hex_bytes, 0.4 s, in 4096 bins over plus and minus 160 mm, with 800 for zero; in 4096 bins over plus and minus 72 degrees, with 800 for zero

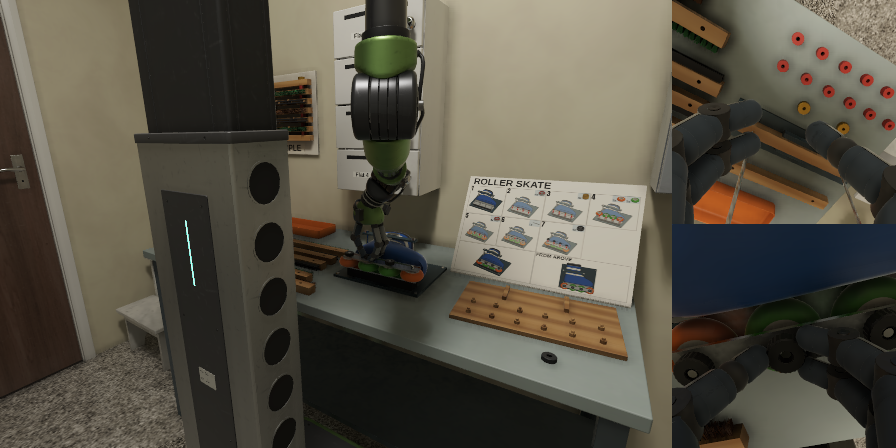R 80 343 948, 0 100 -1, 73 -1 -69, 17, tips 0 -18 145, 12 16 146, -12 16 146. L -423 148 1177, 0 100 0, -98 0 20, 28, tips 0 23 146, 12 -22 146, -12 -22 146. Base. Camera 426, -1 26 97, 100 3 0

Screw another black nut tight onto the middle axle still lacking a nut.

8058007FD7FB7FCA87FD88008307EB8007E67FC8007E37FA800800800800800800C6A800800800800800800800800800800800800
